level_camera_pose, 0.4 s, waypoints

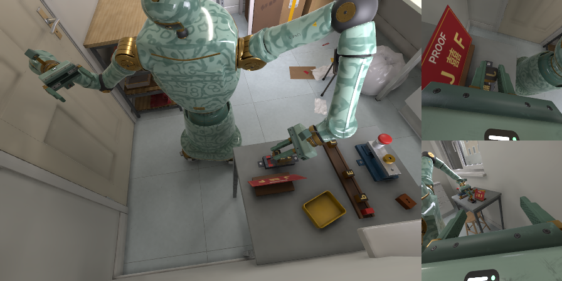R -496 433 487, 81 7 -59, -59 -6 -81, 110. L 175 647 313, -76 64 -8, -12 -2 99, 23. Base. Camera 732, -8 86 50, 100 9 0
R376608372581507441441494419110 L544662328424564492488498599023 B500500500

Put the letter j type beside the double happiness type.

L544663328424564492488498599013 B500500499
